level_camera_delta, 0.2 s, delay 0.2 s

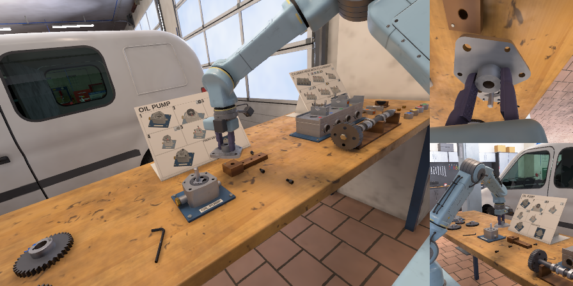R 12 220 544, 0 100 0, 78 0 -63, 30. Base. Camera 351, -6 35 94, 99 16 0

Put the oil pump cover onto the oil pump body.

R443487469500435500470 B500500500
